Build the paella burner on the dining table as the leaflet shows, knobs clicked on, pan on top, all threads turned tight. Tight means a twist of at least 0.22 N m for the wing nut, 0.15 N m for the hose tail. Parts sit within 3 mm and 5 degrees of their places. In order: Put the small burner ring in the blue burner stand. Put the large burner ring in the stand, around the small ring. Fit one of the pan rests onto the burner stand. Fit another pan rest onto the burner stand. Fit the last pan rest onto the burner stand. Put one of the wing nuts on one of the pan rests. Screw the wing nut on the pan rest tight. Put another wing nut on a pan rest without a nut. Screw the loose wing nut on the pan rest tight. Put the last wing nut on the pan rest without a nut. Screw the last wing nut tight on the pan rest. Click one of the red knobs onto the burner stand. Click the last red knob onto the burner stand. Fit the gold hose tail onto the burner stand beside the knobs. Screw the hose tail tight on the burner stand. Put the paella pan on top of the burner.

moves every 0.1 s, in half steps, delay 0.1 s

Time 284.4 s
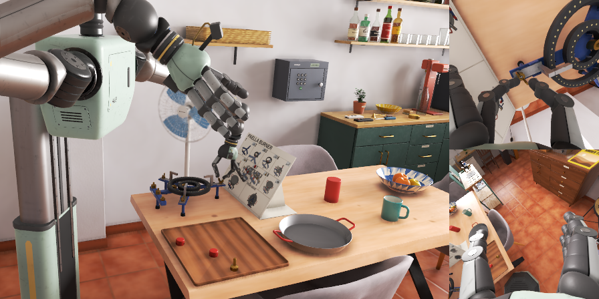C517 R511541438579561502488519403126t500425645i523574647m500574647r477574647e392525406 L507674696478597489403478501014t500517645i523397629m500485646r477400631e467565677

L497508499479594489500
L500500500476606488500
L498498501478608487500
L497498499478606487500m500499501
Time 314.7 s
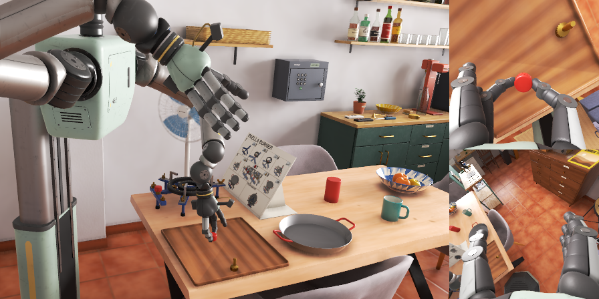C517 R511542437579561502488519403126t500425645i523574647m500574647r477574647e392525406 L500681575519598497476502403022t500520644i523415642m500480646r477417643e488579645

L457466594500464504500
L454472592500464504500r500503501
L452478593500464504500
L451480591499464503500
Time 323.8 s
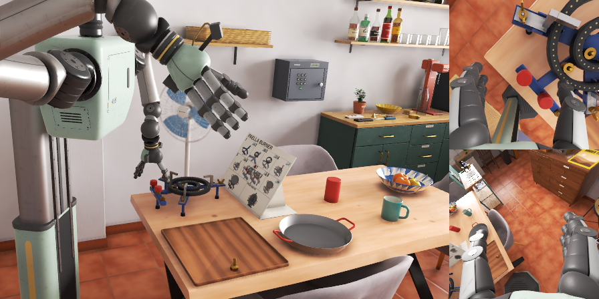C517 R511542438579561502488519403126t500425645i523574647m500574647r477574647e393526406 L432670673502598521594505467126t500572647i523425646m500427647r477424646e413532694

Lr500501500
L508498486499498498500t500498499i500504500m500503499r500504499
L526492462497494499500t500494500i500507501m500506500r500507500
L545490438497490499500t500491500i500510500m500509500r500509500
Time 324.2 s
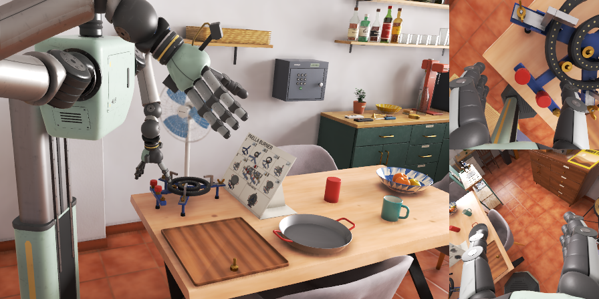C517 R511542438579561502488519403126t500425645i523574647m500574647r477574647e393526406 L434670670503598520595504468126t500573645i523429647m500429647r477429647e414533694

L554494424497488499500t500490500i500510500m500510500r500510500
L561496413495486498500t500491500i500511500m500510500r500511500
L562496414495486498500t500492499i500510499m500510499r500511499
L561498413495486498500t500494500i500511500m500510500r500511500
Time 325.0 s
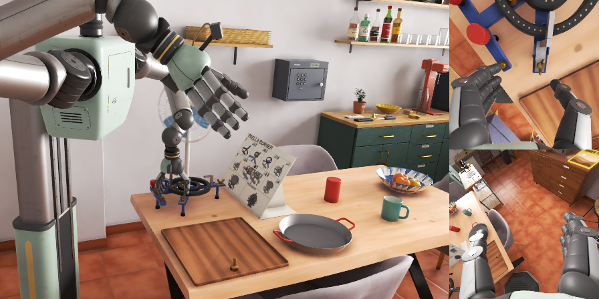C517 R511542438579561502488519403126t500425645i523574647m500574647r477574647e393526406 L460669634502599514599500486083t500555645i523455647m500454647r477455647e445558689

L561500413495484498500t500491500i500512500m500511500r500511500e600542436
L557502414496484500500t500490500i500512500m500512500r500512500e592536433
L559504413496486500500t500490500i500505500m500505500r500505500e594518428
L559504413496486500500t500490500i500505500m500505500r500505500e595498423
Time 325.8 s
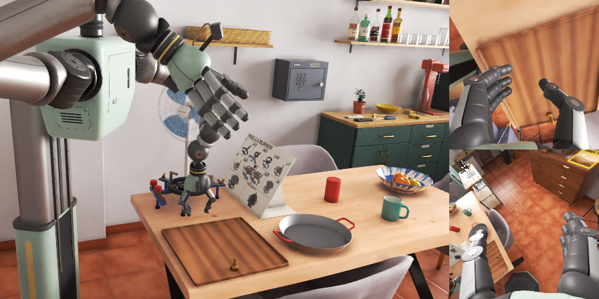C517 R511542437579561502488519403126t500425645i523574647m500574647r477574647e393526406 L487671595501600509600499508044t500534645i523472647m500471647r477471647e486567657

L558508416493486498500t500499500i500499500
L559510418494486500500t500498500
L560510415496486500500
L559512418496486500500
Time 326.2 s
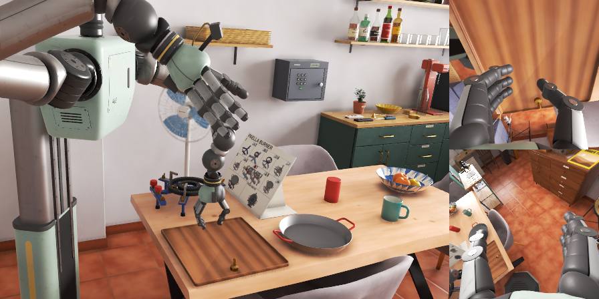C517 R511542437579561502488519403126t500425645i523574647m500574647r477574647e392526406 L500673577500600505598499519041t500531645i523472646m500472647r477473647e495570641

L559516418496486500500
L559522418495486498500
L557528420495486498500
L546534435496488500500
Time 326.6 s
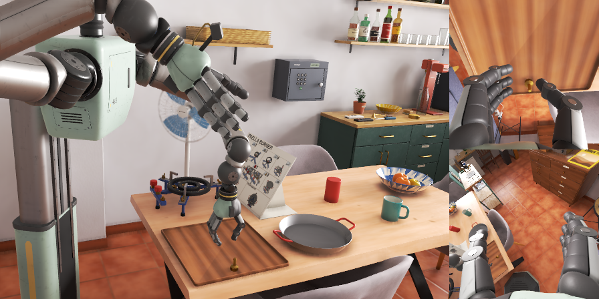C517 R511542437579561502488519403126t500425645i523574647m500574647r477574647e392526406 L514678558500600502596499529040t500530645i523472646m500472647r477472647e499573623

L535540450496490500500
L518532474496494500500
L505514492
L501500502
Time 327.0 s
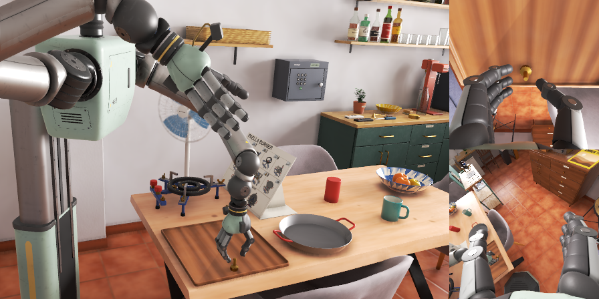C517 R511542437579561502488519403126t500425645i523574647m500574647r477574647e392526406 L520685548499600500593501535040t500530645i523472646m500472647r477472647e498578610

L499498503499500498500
hold
L499508503
L500526504502500499500
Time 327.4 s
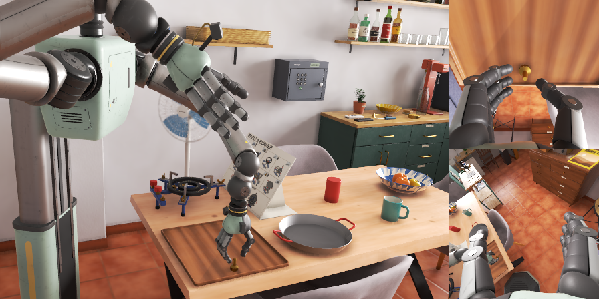C517 R511542437579561502488519403126t500425645i523574647m500574647r477574647e392526406 L521685548500600499593500535040t500530645i523472646m500472647r477472647e498578610

L500538504
L499538503
L499528503
L498522501
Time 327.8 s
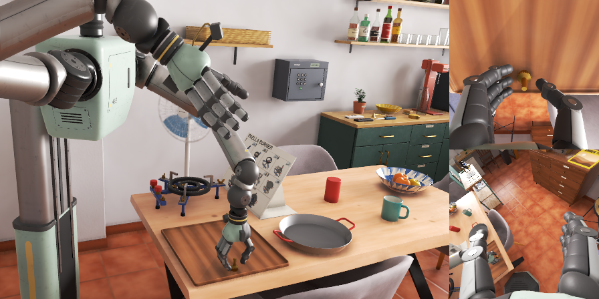C517 R511542437579561502488519403126t500425645i523574647m500574647r477574647e392526406 L521693548500600500593500536040t500530645i523472646m500472647r477472647e496581607

L499516503t500497500i500503500m500504500r500504500
L499508503t500493500i500507500m500508500r500507500
Lt500490500i500510500m500510500r500510500
Lt500490500i500510500m500506500r500505500
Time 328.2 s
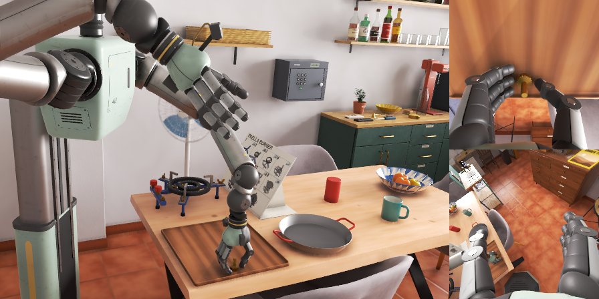C517 R511542437579561502488519403126t500425645i523574647m500574647r477574647e392526406 L521696548500600500594500535032t500526645i523476647m500476647r477477647e495583605

Lt500495500i500505500m500506500r500505500
Lt500500501i500501500m500502500r500501500
Lt500495498i500501499m500504499r500503499
Lt500489496i500504498m500507498r500505498
Lt500484494i500507498m500509497r500507498
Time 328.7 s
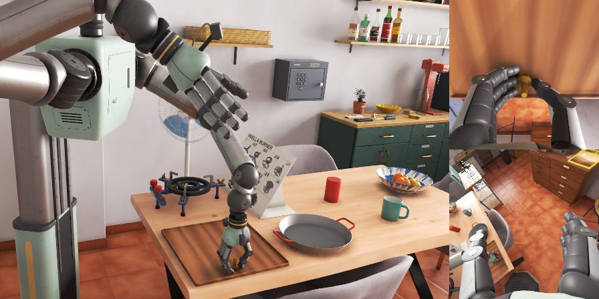C517 R511542437579561502488519403126t500425645i523574647m500574647r477574647e393526406 L521696548500600500593500535022t500520645i523483646m500481647r477483646e495583605

Lt500486494r500506498
Lt500487495i500505499m500512496r500505499
L496500501m500515496r500504499
hold
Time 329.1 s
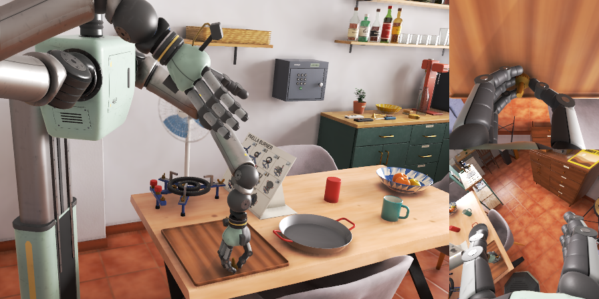C517 R511542437579561502488519403126t500425645i523574647m500574647r477574647e392526406 L521696548500600500593500536019t500516643i523489644m500479647r477489644e495583605

Li500501500
hold
hold
L499474503495498510500
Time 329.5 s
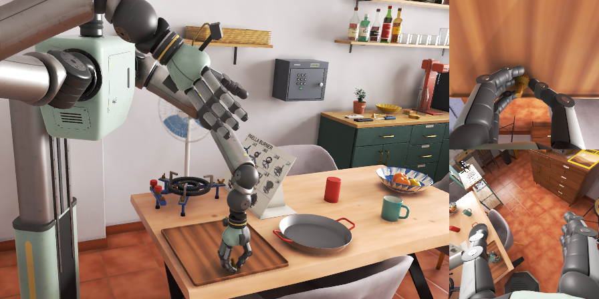C517 R511542437579561502488519403126t500425645i523574647m500574647r477574647e392526406 L521696548500600500594500535019t500515643i523491644m500478647r477492644e495583605

L497446508492494518500t500491497
L485436523496482512500m500518494e515470544
L467444538501470504500t500493498
L460454552504466499500m500516495
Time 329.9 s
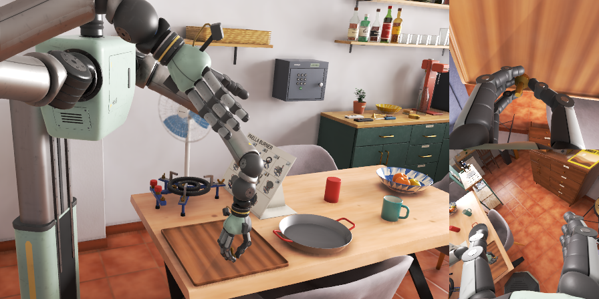C517 R511542437579561502488519403126t500425645i523574647m500574647r477574647e393526406 L518685552492600497588508547019t500516644i523491644m500478648r477492644e498578615

L452464559506464498500t500493498i500499500m500514496r500499501
L449474562506464498500t500494498m500513496
L451480562504464499500t500495499i500498501m500512497r500498501
L451484562504464499500
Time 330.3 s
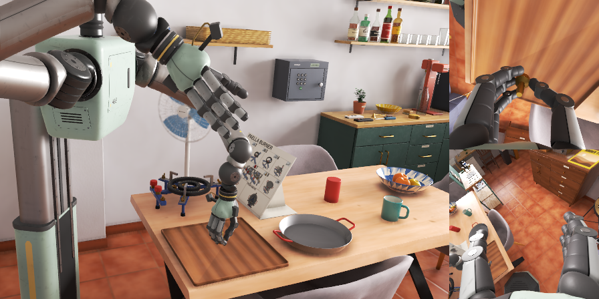C517 R511542437579561502488519403126t500425645i523574647m500574647r477574647e392526406 L509679564495600499574505567020t500516644i523491644m500479648r477491645e496578628

L451484562503464497500t500496499i500498501m500511497e483486562
L448486565503464497500t500496499m500510497r500498501e485476561
L448488565503464497500t500497499i500498501m500509497r500497501e479482562
L449490562503464497500t500498499i500498501
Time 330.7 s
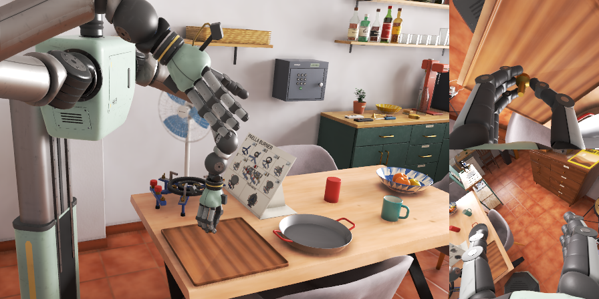C517 R511542437579561502488519403126t500425645i523574647m500574647r477574647e392526406 L498676577497600500553502585020t500518645i523489645m500479648r477489645e491575643

L448492565502464499500t500499500i500498501m500508498
L450492564501466497500t500498499i500498500m500507498r500498500
L449494562503466497500t500496499i500499500m500509497r500499500
L448494565503464497500t500495498
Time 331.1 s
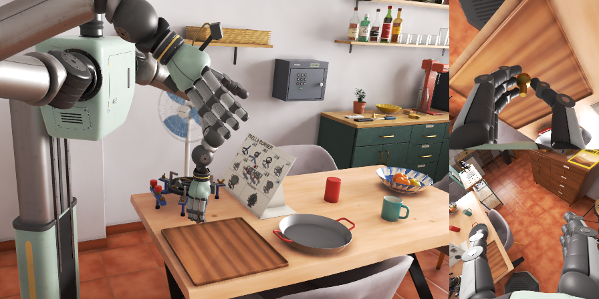C517 R511542437579561502488519403126t500425645i523574647m500574647r477574647e393526406 L487674591500600501529499596021t500520645i523487646m500480647r477487646e483574656

L449494562501464497500t500492497i500502499m500509497r500502499
L449496562500466496500t500491497m500510497r500503499
L448496565502464495500t500490496i500503499
L450496564502464495500t500489496m500511496r500503499
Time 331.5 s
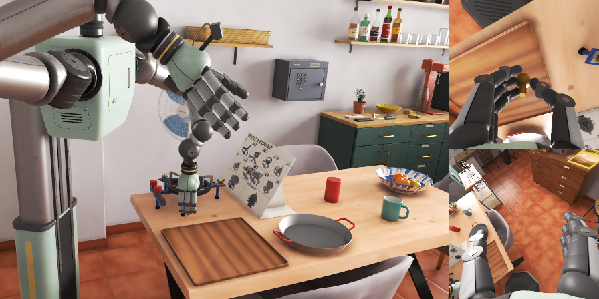C517 R511542437579561502488519403126t500425645i523574647m500574647r477574647e393526406 L476673605502600503502497600020t500519645i523488645m500480647r477488645e472572669

L448498565500464496500t500490497m500512496
L447500563500466496500t500492497r500501500
L448498565500466496500t500493498m500511497
L449498562500466496500t500494498r500499501
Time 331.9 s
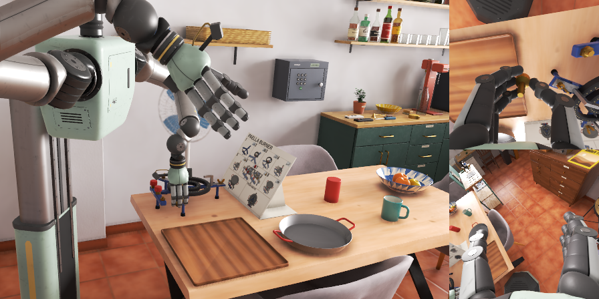C517 R511542438579561502488519403126t500425645i523574647m500574647r477574647e393526406 L465672619504600505475496597020t500517644i523489645m500479648r477490644e458567681

L450500564499464496500t500495499i500499501m500510497
L449502562498464494500t500496499r500498501
L447502563500466494500t500497499i500498500
L448506560500466494500t500498499i500498500m500509497r500498500
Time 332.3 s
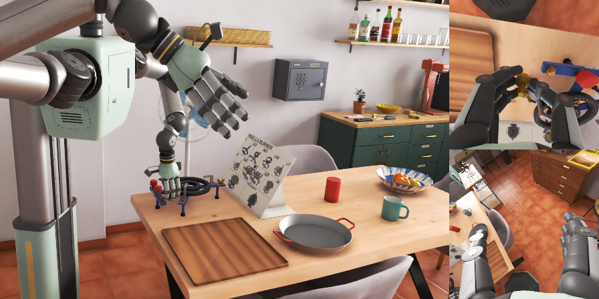C517 R511542438579561502488519403126t500425645i523574647m500574647r477574647e393526406 L453673634507600506447498585020t500518645i523488646m500480648r477489646e437555692

L453508556498460494500m500508497r500498500
L473504536495438493500
L492500512491414493500t500493498i500501500m500509497r500501500
L500500500490402491500t500489496i500503499m500511497r500503499
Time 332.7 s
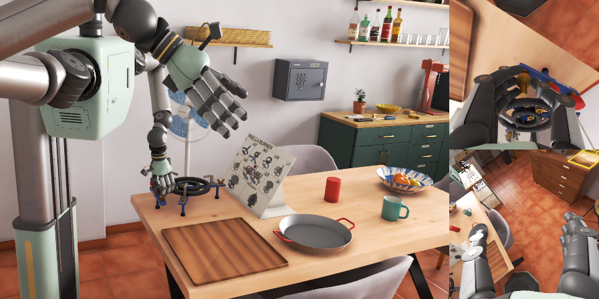C517 R511542438579561502488519403126t500425645i523574647m500574647r477574647e393526406 L446674642508599507414504551021t500519645i523487645m500481647r477487646e429548694

L499500498491398493500t500487495i500504499m500512496r500504499
L497498499491396493500
L497498499490400491500t500491497i500501500m500512497r500501500
L497498499490400491500t500493498m500511497
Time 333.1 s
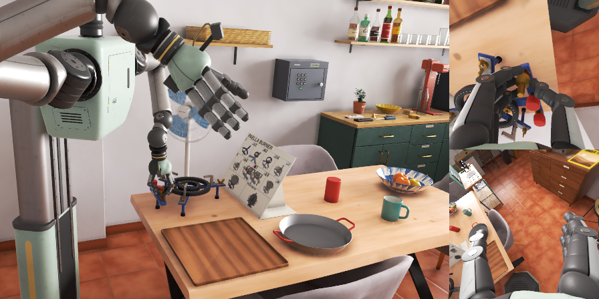C517 R511542438579561502488519403126t500425645i523574647m500574647r477574647e393526406 L447674642508599507401509486019t500517644i523490645m500479647r477490645e429548694

L498500501491404493500t500495499i500499501r500499501
L498500501494440496500t500497499i500498501m500511497r500498501
L500498500497478499500t500498499m500510497
Lt500498499i500497500m500509497r500497500
